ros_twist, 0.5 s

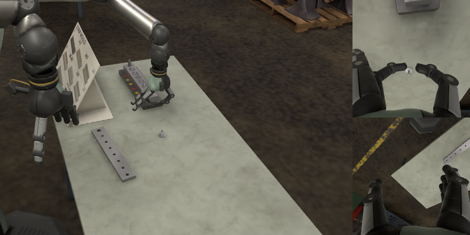R 487 -273 417, 0 0 -100, 0 100 0, 126, tips 0 -75 145, 23 74 147, 0 74 147, -23 74 147. L 596 366 90, 0 0 -100, 89 45 0, 16, tips 0 18 129, 23 -99 132, 0 -16 131, -23 -102 130. Base. Camera 864 -901 1008, -12 79 -60, 98 19 6

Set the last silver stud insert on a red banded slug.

right_twist: {linear: {x: 0.000, y: -0.002, z: -0.001}, angular: {x: 0.00, y: 0.00, z: 0.00}}
right_gripper: {position: 0.126}
right_thumb: {thumb_x: 0.000, thumb_y: 0.000, thumb_z: 0.000}
right_index: {index_x: 0.000, index_y: 0.000, index_z: 0.000}
right_middle: {middle_x: 0.000, middle_y: 0.000, middle_z: 0.000}
right_ring: {ring_x: 0.000, ring_y: 0.000, ring_z: 0.000}
left_twist: {linear: {x: 0.067, y: -0.143, z: -0.057}, angular: {x: 0.00, y: 0.00, z: 0.00}}
left_gripper: {position: 0.016}
left_thumb: {thumb_x: 0.000, thumb_y: 0.000, thumb_z: 0.000}
left_index: {index_x: 0.000, index_y: 0.000, index_z: 0.000}
left_middle: {middle_x: 0.000, middle_y: 0.000, middle_z: 0.000}
left_ring: {ring_x: 0.000, ring_y: 0.000, ring_z: 0.000}
cmd_vel: {linear: {x: 0.000, y: 0.000}, angular: {z: 0.000}}
